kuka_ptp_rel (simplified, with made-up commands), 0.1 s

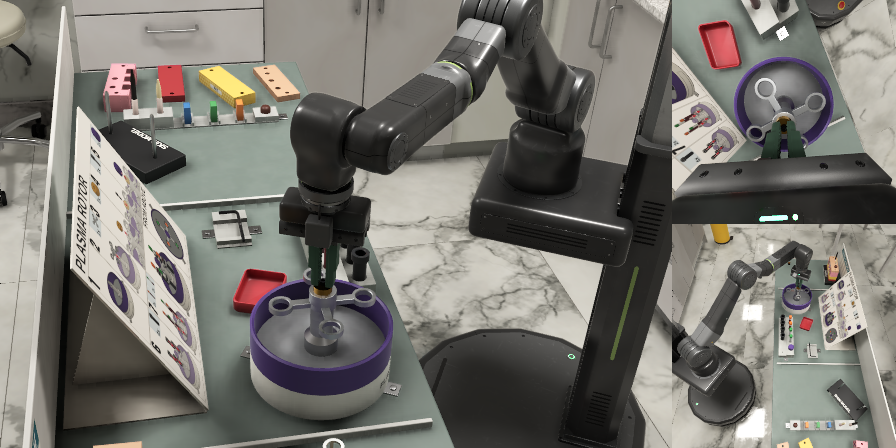R joints -77 60 28 0 92 -19, 277 679 174, -1 0 -100, -99 -11 1, 8. Torso joints 449. Base. Camera -34 1623 932, 25 -79 -56, -95 -32 4

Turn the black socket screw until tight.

PTP_REL {A1 0.00, A2 -0.04, A3 0.08, A4 0.02, A5 -0.09, A6 12.82}
GRIP(0.0)
